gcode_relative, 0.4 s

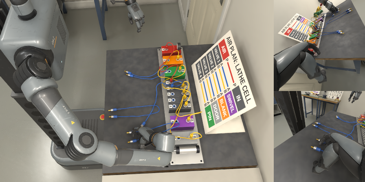R 416 -315 18, -44 -18 -88, -20 97 -10, 39, tips 17 9 116, 27 84 117, 6 44 75, -13 40 67. L 438 353 123, 0 1 -100, -57 82 1, 39, tips 17 -8 116, 27 -85 117, 6 -44 75, -13 -40 66. Base. Camera 452 -737 1137, -2 54 -84, 100 -4 -5

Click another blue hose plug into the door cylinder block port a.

T1 G91 G1 X0.1 Y-0.8 Z-9.5 A-0.5 B-0.4 C0.5 S38.9
T2 G91 G1 X0.0 Y0.0 Z0.0 A0.0 B0.0 C0.0 S39.9
